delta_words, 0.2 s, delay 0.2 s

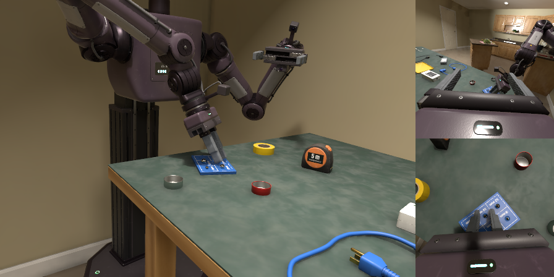R 43 250 762, 46 87 -18, -36 0 -93, 22. L 191 4 907, -42 7 -91, -91 -4 42, 110. Camera 1135, 1 26 97, 100 -6 0

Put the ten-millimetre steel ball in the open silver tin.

R down 1 close 22 L right 0 tipaway 0
